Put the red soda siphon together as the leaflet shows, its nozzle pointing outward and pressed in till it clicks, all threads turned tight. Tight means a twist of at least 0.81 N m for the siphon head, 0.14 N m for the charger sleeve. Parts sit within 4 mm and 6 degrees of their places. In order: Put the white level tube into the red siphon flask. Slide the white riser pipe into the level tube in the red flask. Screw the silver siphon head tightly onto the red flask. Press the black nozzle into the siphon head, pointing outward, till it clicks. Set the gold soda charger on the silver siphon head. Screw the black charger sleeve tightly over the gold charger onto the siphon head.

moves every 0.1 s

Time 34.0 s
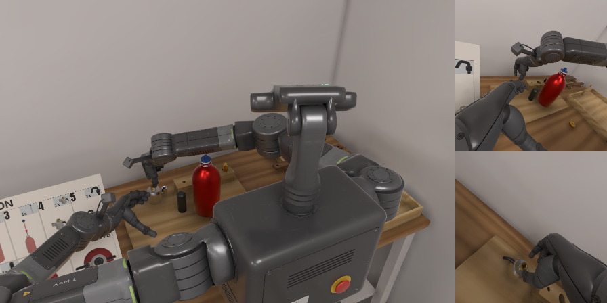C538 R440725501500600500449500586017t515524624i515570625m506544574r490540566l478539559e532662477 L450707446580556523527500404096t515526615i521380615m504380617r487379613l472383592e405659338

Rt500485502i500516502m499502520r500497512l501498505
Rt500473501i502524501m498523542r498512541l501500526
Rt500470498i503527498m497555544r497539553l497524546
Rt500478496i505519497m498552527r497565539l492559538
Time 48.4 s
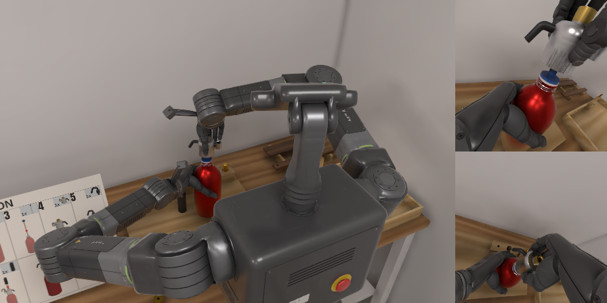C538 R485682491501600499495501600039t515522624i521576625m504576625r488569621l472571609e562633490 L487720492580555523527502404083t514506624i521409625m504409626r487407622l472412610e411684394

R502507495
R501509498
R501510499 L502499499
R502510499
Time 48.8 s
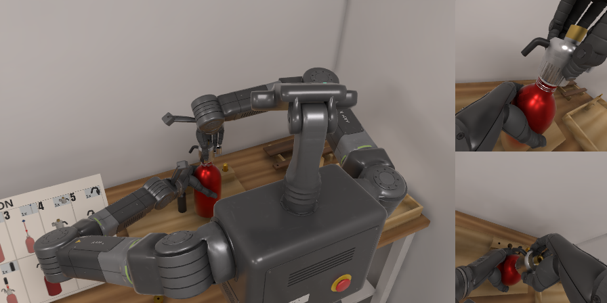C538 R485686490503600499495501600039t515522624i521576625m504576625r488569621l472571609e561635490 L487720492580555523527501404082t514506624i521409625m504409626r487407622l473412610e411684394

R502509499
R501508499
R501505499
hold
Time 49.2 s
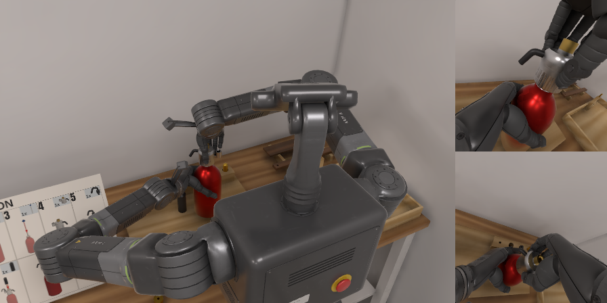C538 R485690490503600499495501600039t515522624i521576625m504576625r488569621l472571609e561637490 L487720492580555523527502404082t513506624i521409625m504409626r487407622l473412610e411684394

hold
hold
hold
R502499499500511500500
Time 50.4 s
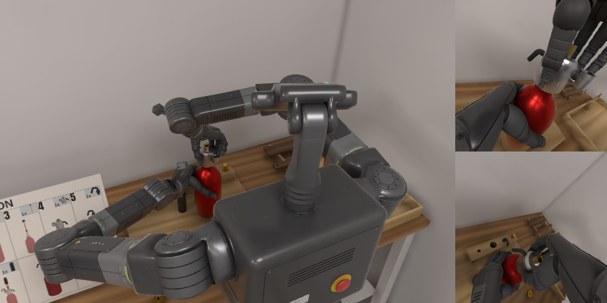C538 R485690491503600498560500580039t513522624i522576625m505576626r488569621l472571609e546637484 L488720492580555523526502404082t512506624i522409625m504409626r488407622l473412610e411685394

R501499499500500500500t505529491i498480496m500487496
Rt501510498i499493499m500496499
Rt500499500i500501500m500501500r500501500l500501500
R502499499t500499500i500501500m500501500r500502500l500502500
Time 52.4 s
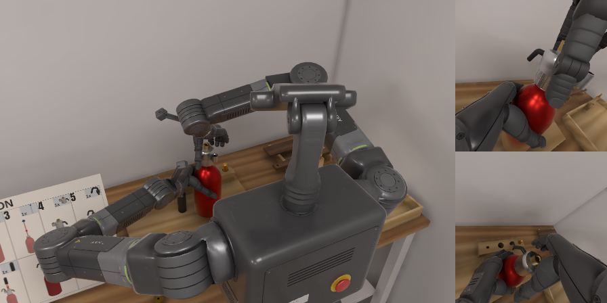C538 R486689491501600501529499596096t515488623i521606624m504606625r488607622l472604602e552629485 L488720492580555523526501404083t513507624i521409625m504408626r488407622l473412610e411684394

R506499512500485501500
R492499521500494500500
R480498527500493500500
R479497531500491500500
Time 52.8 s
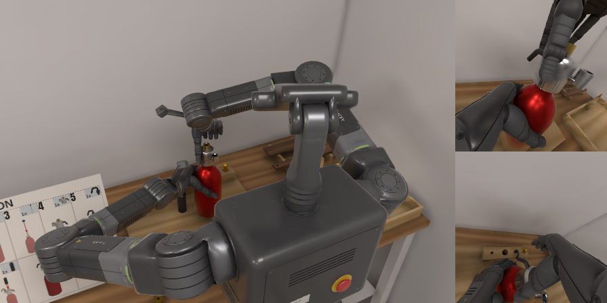C538 R481689500501600500516500599096t515488623i521606624m504606625r488607622l472604602e555629486 L488720492580555523526501404083t513507624i521409625m504408626r487407622l473412610e411684394

R487498532500491501500
R500498531500491501500
R511499528500491501500
R521499521501491500500
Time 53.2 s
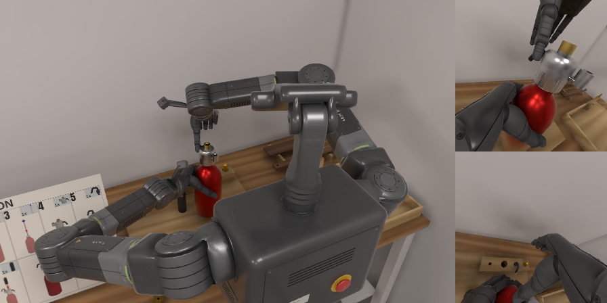C538 R480688511500600499505501600096t516485622i521606624m504606625r488607622l472604602e558631488 L488720492580555523526501404083t513506624i521408625m504408626r487407622l473412610e411684394

R527499512501491500500
R529499500501491500500t495505501 Lt500455501
R528500488500491500500t491504501
R521500477500490500500t490501500
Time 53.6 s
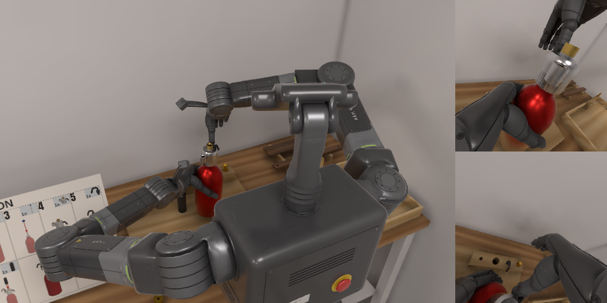C538 R491688512500600500491500600096t520493625i521606624m504606625r488607622l472604602e571631491 L488720492580556522526502403084t511507624i522409625m504408627r488406622l473411609e411684394

R512501469500490500500t489497498
R499500466500490500500t491494497
R488500466499490500500t493492497
R476499471499490500500t497490497 Lt504454501
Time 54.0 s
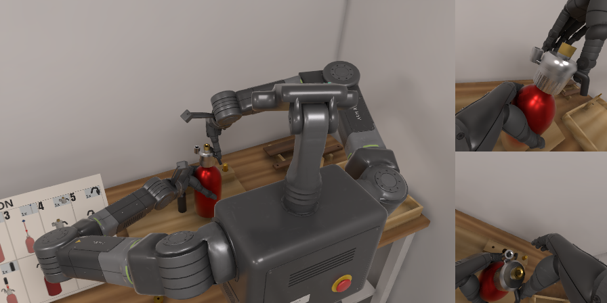C538 R490689500500600501478499597096t508493624i521606624m504606625r488607622l472604602e574631491 L488720492580555523526501403084t510507624i522409625m505408627r488406622l473411609e411684394

R469500479499490500500t500490497e473497496
R464499490500490500500t504491497e471500496
R464499501500490500500t507493498e472503496 Lt506455501
R469500513499491500500
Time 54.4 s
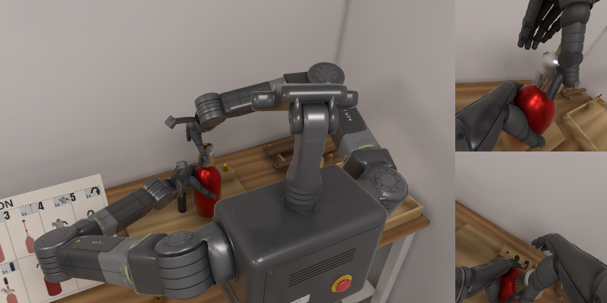C538 R476689498501600500464500593096t505481619i521606624m504606625r488607622l472604602e564631489 L487720492580555523526501404083t511506624i521408625m505408627r488406622l473412609e411684394

R476499522499492501500t510501502
R488499528500492501500t511505504
R499500529501491501500t511508505
R512500526501491501500t508511505
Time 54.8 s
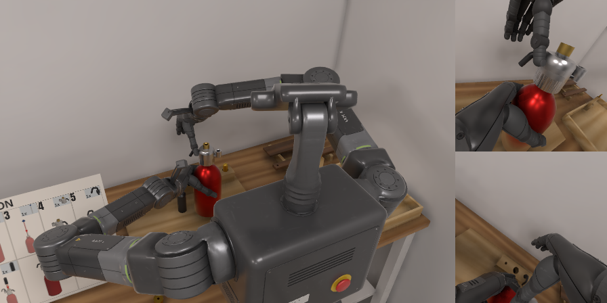C538 R471689508501600500452501588096t521479620i521606624m504606625r488607622l472604602e562635490 L487720493581555522526501403083t514505624i521408625m504408627r487406622l473412610e411683394

R522500520501491501500t502513505
R529500509501491500500t497512504e533501505
R531501497501491500500t494509503e535498503 Lt501457500i499528498m500530494
R528501484500490500500t492504501
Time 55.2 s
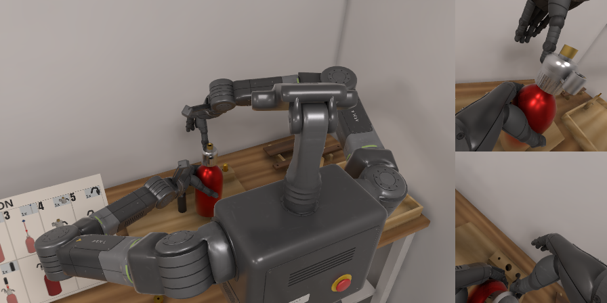C538 R481689511500600500442499581093t527498626i521606624m504606625r488607622l472604602e573635492 L489720492580556522526501403082t512505624i522409625m505408627r488406622l473411609e411684394

R523501474500490500500t489497499
R512501466500490499500t487490497
R501500462500490499500t491485496
R488500463499490500500t496484496 Lt505456501l500501500
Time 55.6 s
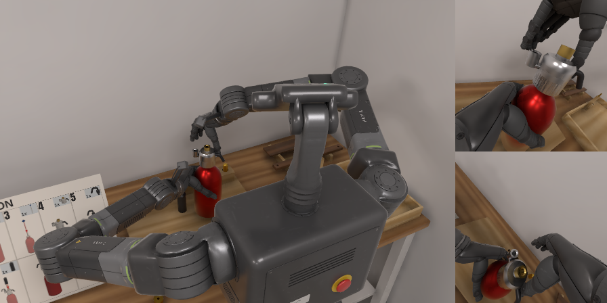C538 R484689499500600501431500572095t509496624i521606624m504606625r488607622l472604602e580635493 L488720492580555523526502404082t511505624i522409625m505408627r488406622l473412609e411684394

R478500467499490500500t501485496
R470500477499490500500t505488496e473499499
R466500487500490500500t508493498e470500498
R466500500500491500500t511498500e472504498 Lt506456501l500499500
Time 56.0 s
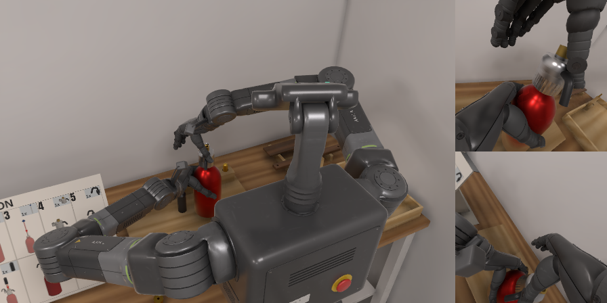C538 R472690492501600501421500561096t507479618i521606624m504606625r488607622l472604602e571635492 L487720492580555523526502404082t511506624i522409625m505408627r488407622l473413610e411684394

R470500510500491500500t511503502e476507498
R479500520500492501500t511507504e484507499
R489500525500492501500t508510505
R503500526500491501500t505513506
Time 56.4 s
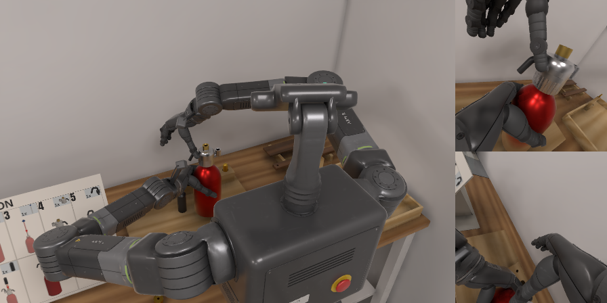C538 R464690500501600500414501551096t523479619i521606624m504606625r488607622l472604602e565638491 L487720493581555522526501403082t514505624i522408625m505408627r487407622l473412609e411684394

R514500523500491501500t500514506
R525500517501491500500t495512504
R531501507501490500500t491508502
R532501494500490500500 Lt501457500
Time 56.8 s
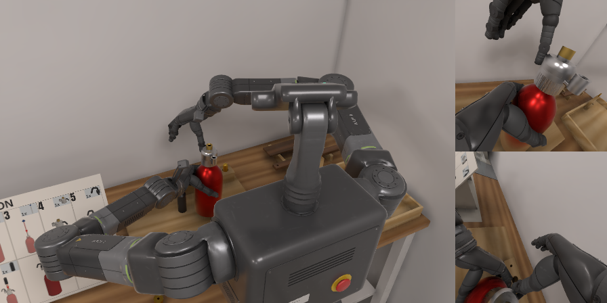C538 R473690506500600501408500539092t523499625i521606624m504606625r488607622l472604602e573641493 L488720493580556522526501403082t514505624i522408625m505408627r487406622l473411609e411684394

R531501482500490500500t489496499
R523501471500490500500t491490498e525499500
R514501463499490499500t495486497
R501501460499490499500t501486497
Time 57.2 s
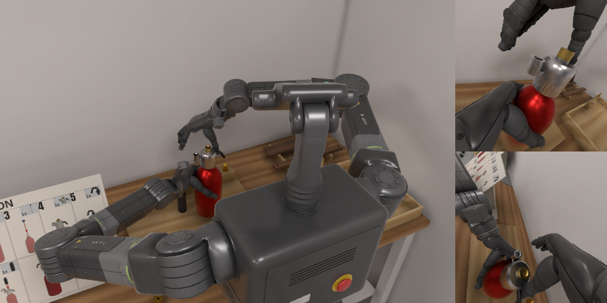C538 R481690496500600501403500526096t506494624i521606624m504606625r488607622l472604602e583641494 L488720492580555523526502403082t511505624i522409625m505408627r488406622l473411609e411684393

R490501460499490500500t507489497
R480501466499491500500t509492498
R473500475499491500500t511497500 Lt506457501
R469500488500491500500t512501502
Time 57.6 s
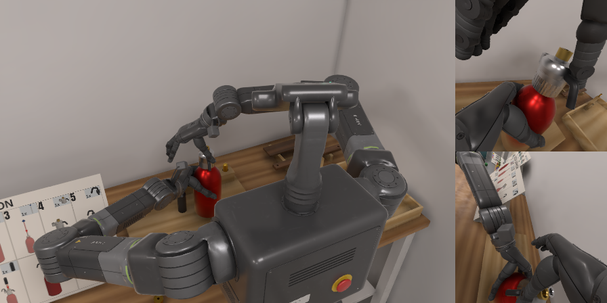C538 R474690485500600500401500514096t509481619i521606624m504606625r488607622l472604602e576642494 L487720492580555523526502404082t511505624i522409625m505408627r488406622l473411609e411684393

R469500497500492500500t511504503e468501497
R480501500500495500500t508508503e480502498
Rt505510504e490501499
R499499498t502511504
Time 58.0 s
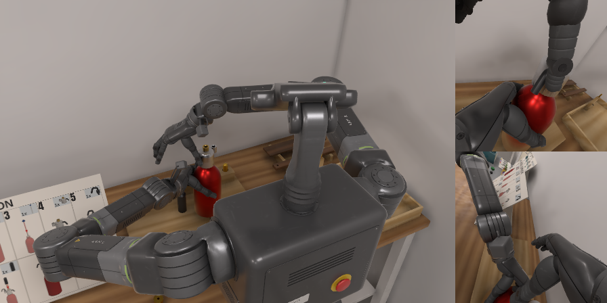C538 R465691484500600500400500506096t521482621i521606624m504606625r488607622l472604602e567643493 L487720492581555523526501403082t513505624i522409625m505408627r487407622l473411609e411684394

Rt499509503
Rt496509502
Rt495508502
Rt495507502
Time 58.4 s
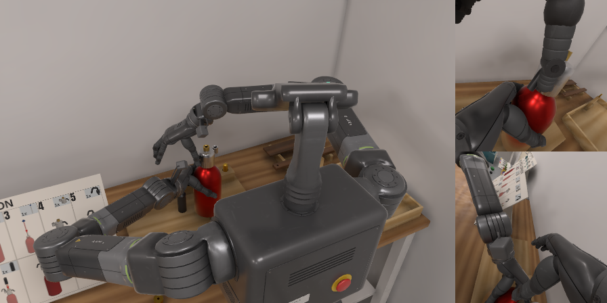C538 R465691484500600501400500506096t520489623i521606624m504606625r488607622l472604602e567643493 L487720492580555523526501404082t513505624i522408625m505408627r487407622l473411609e411684394

Rt495506502
Rt495506501
hold
R501493497t497503501i500495501m500494500r500495500l500496502
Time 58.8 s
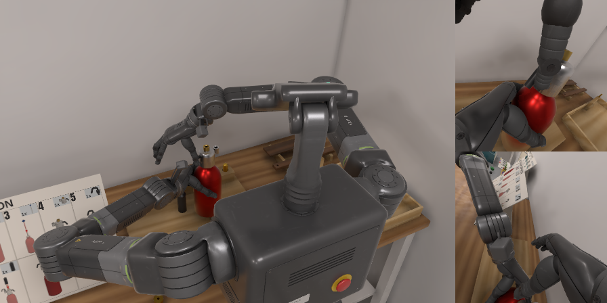C538 R465691484500600501400500507096t516492624i521606624m504606625r488607622l472604602e567643493 L487720492580555523526501404082t513505624i522408625m505408627r487407622l473411609e411684394

R501481494t499501500i500489501m500488500r500489500l501492504
R504473493500499500500i500487501m500488500r500489500
R511475497500497500500t500502500i500494500m499500500l500496502 Lt502457501r501506500
R524482505499493500500t500515502i500496501m500499501r500495500l500496502
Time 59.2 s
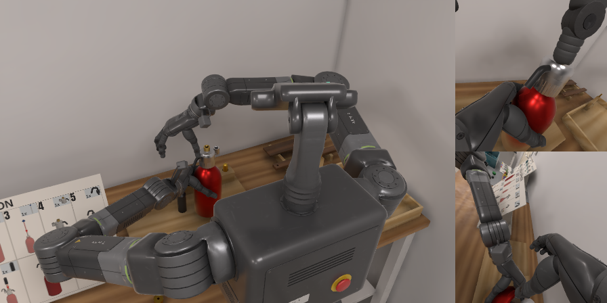C538 R468682483500600501400500504085t515494624i521593626m504597625r488594622l472596606e569639492 L487720492580555523526501404082t513506624i522409625m505408627r488407622l473411609e411684394

R538491514499489500500t500503500i500498500m500497500r500499500l500495502
R544496518499481500500t500503500i500496500r500496500l500498501
R540499517500471500500t500500499m500496500l500498501e524518503
R528501512500460500500m500496500e505520502
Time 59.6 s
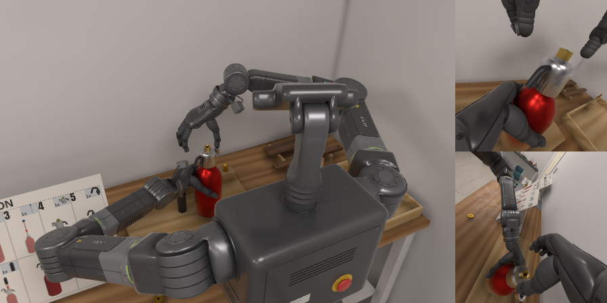C538 R483680490500600500404500472074t515501625i521589626m504592625r488590622l472593608e581644494 L488720492580555523527501404083t512506624i522409625m505408627r488407622l473411609e411684394

R516502507500452500500t500503500e482518502
R508503503500446500500t500507501i500497500e465513500
R503504500500442500500t501523500i500488500m500494500
R501505499500441500500t500499500i500501500m500499500
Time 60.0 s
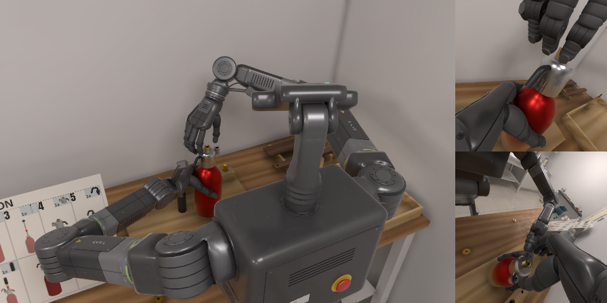C538 R486682492500600500441500419061t515510625i521584626m504588625r488590622l472592608e570650494 L488720492580555523527501404083t513506624i522409625m505408627r488407622l473411609e411684394

R501506498500441499500t500494499m500501500e438495486 Le500497502
R501508497500445499500e443487483 Le500497502
R500511498501453500500m500502500e453484482 Le500497502
R501515499501466500500e469489486
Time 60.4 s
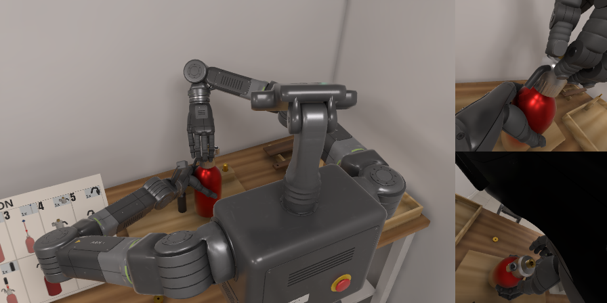C538 R486686492499600499519499402069t515504625i521589626m504589625r488590622l472592608e549647487 L487720492580555523526501404083t512506624i522409625m505408627r488407622l473411609e411684394

R501519499501482500500e483499493
R502519499
R502511500
R502503500
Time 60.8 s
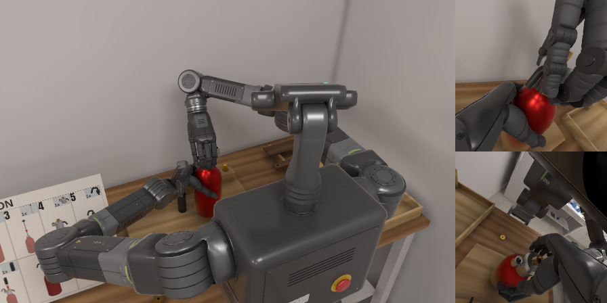C538 R486692492500600499528500404070t515504624i521589626m504589625r488590622l472592608e546648486 L488720492580555523526501404083t512506624i522409625m505408627r488407622l473411609e411684394

hold
hold
Rt500505500i500496500m500495500r500496500l500495501 Lt503456501i499528499m499530494
hold
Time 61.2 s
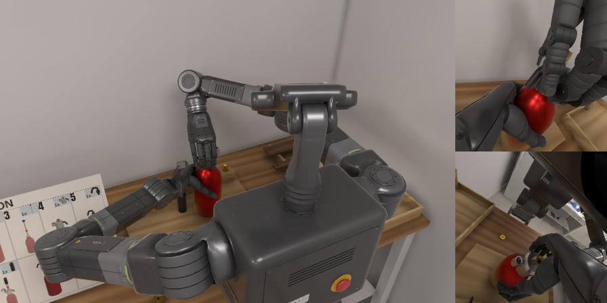C538 R486692492500600500528500404065t515507624i521587626m504587625r488588622l472588609e545648486 L488720492580555523526501404083t512506624i522408625m504408627r488407622l473411609e411684394

Rt500505500i500496500m500495500r500496500l500495500
Rt500504500i500496500m500495500r500495500l500496500
Rt500504500i500496500m500495500r500495500l500496500
Rt500504500i500496500m500495500r500495500l500495500
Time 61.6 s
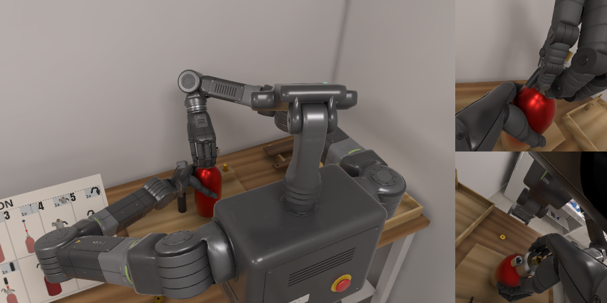C538 R486692492500600500528500404054t515512624i521582626m504581625r488582622l472582609e545648486 L488720492580555523526501404083t512506624i522408625m504408627r488407622l473411609e411684394

Rt500504500i500495500m500495500r500495500l500496500
Rt499504500i500495500m500495500r500495500l500496500
Rt499504500i500495500m500495500r500495500l500495500
Rt500504500i500494500m500495500r500495500
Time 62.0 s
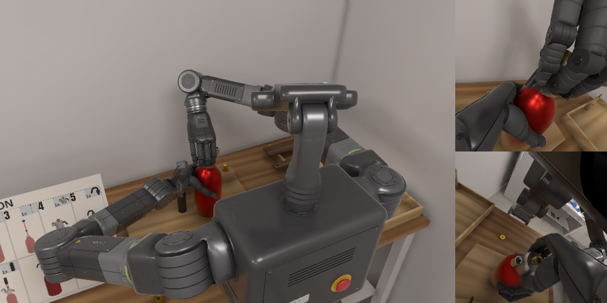C538 R486692492500600500528500404044t515516625i521576626m504575626r488576622l472576609e545648486 L488720492580555523526501404083t513506624i522408625m504408627r488407622l473411609e411684394

Rt500499500i500494500m499500500r500494500l500495500
Rt501506499i500496499m500498499r500495500l500496500
Rt502524495i499489497m500494498 Li499529498l501500500
Rt503539488i499481495m500489497
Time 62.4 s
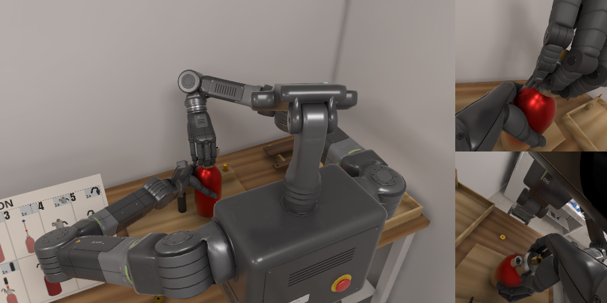C538 R486692492500600500528500404041t515518624i521575625m504574625r488570622l472572609e545648486 L488720492580555523526501404083t513506624i522408625m504408627r488407622l473411609e411684394

R501499499500507500500t504542484i499477493m500488496
R501499499500522500500t504542484i499475493m501485496r500499500l500499500
R502499499500533500500r500497500l500497500
R503499500500535500500i499474493e534500513 L502499500498499501500
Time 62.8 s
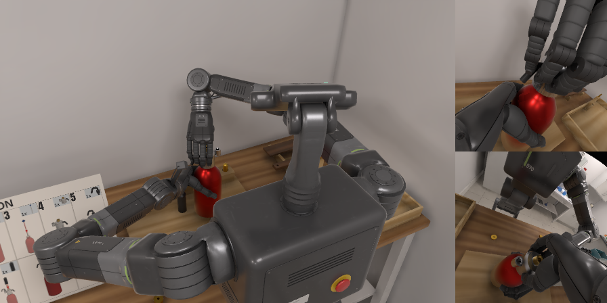C538 R486692492500600500496500400040t514520624i521575625m504575625r488568622l472572609e552649489 L487720492580555523526501404083t512506624i522408625m504408627r488407622l474411609e411684394

R502499499500533500500
R501499499500531500500
R501499499500531500500
R501499500500531500500t506541484l501497500e532497504
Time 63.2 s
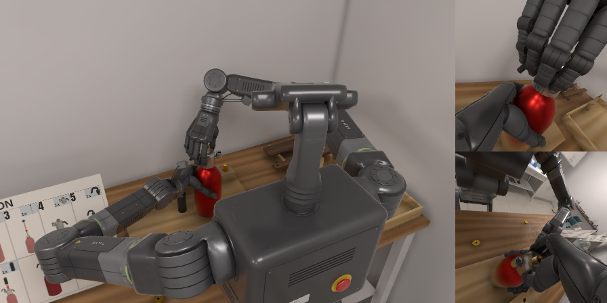C538 R486692492501600500454500411039t514520624i521574626m504574625r488567622l472571609e565649493 L488720492580555523527501404083t512506624i522408625m504408627r488407622l474411609e411685393

R501499499500531501500 Lt504456501l499501500
R502499499500531501500
R502499499500531500500e527493501
R501499500500531500500 L501499499498499501500l500502501
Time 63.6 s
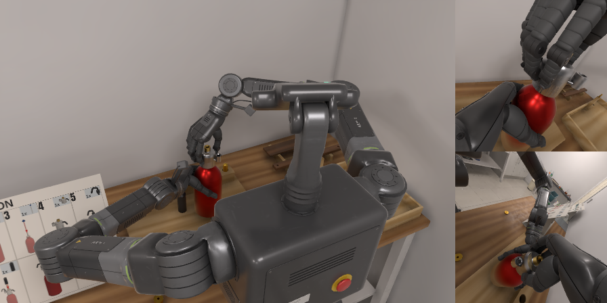C538 R486692492501600500421501439039t514520624i522574626m504574626r488567622l472571610e578646495 L488720492580555523527501404083t512506624i522408625m504408627r488407622l473412609e411684394

R500499500500531500500e524484497
R501500499500532500500
R501499499500532500500 Li499529498r500507500l501500500
R501499500500532500500t510542484l502497499
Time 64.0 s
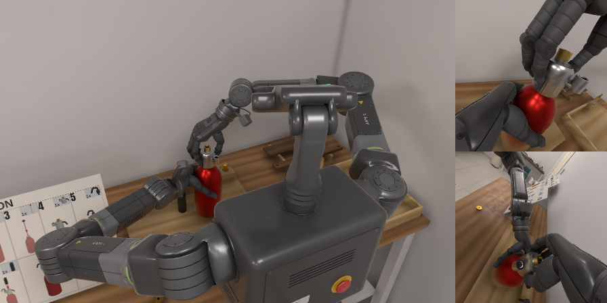C538 R486693491500600500403500477039t508520624i522573626m505575626r488569622l471572610e586640494 L488720492580555523527501404083t512506624i522408625m504408627r488406622l473412609e411685394

R501499501500532500500e507471493
R501500501500533500500t515542484i498477493r499497499 L501500498499498501500
R501499501500529500500t518543483r499495498
R501500502500522500500t520543483m499484495r499489496l500499500
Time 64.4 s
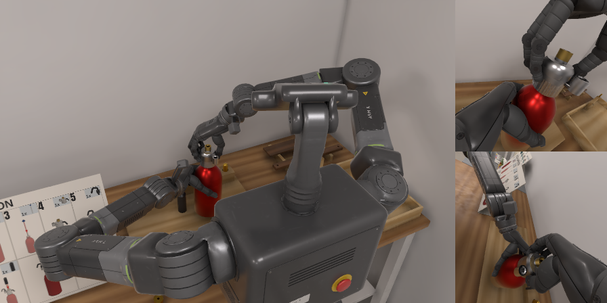C538 R486693491500600499401500515038t503520623i523570625m505575626r489573622l473569609e587629491 L488720493580555522526501403082t512505624i522408625m504408627r488406622l473411609e411684394

R501499503500517500500t523543483i497481494r499489497l500499500
R501499504500515499500t525544483m499485495r499491497
R501499499500498500500t526545482r498492498 L501499499500500500500t506457501m500531493l500501500
R501499499
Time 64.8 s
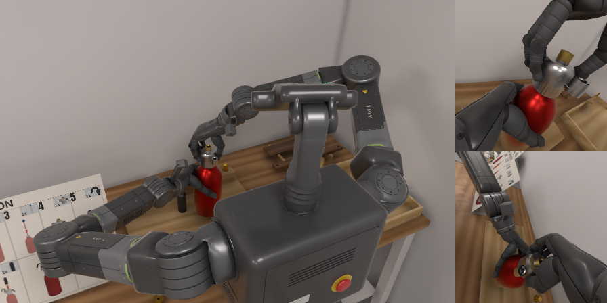C538 R486693490499600499401499517038t506519623i523570625m504574625r489570621l473567609e587627490 L488720492581555520524501403082t510505624i522409625m505408627r488406621l473412609e411682395

hold
Lt508456501m499530493l499500500
L501499499
R501499500500505501500
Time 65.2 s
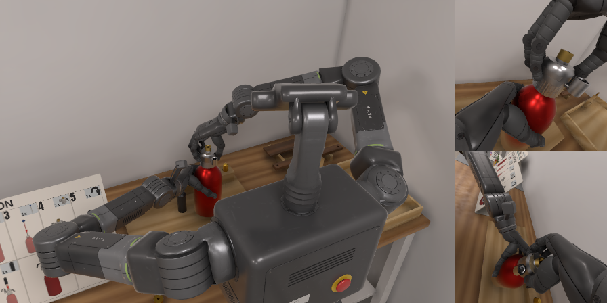C538 R486693491500600499401500517038t507519623i523571625m504574625r488570621l473567609e587628490 L488720492581555520524501403082t511505624i522408625m505408627r488406621l473412610e411682395

R501499500500510501500t523545482i497480494l499501500
R501499500500514500500
R500499500500512500500
Lt509457501
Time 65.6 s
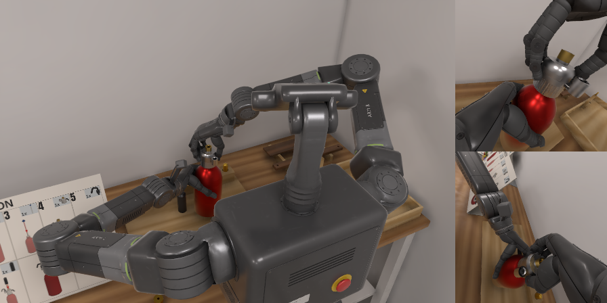C538 R486693490500600499403500526038t504519623i522570625m504574625r489571621l472568609e586626490 L488720493581555520523501403082t511505624i522408625m505408627r488406621l473412609e411681395

R501499501
hold
Rt522543485i498483495m500487496r499494499l501500500
Rt512520497i498492498m500494498r499497500
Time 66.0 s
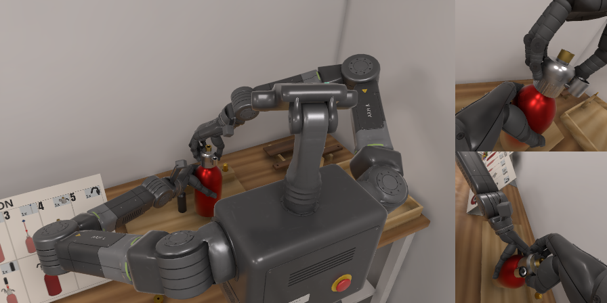C538 R486693490500600499403500526038t504519623i522570625m504574625r489571621l472568609e586626490 L488720493581555520523501403082t511505624i522408625m505408627r488406621l473412610e410681396

Rt500499500i500501500m500500501r499500500l499500500
Rm500501500r500501500l499501500
Rt503499500i500502500m500502500r500501500l500502500
Rt503499500i500503500m500502499r500501500l500503500
